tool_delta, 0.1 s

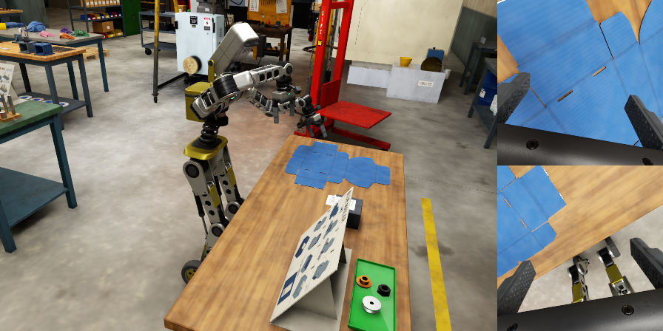R 181 550 1508, 9 99 -5, -64 2 -77, 110. L 428 787 1888, 44 88 -16, 42 -36 -83, 110. Base. Camera 887, 2 47 88, 100 -4 0

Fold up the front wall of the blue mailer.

R523475515503507523500 L500500500500500500500 B500500500
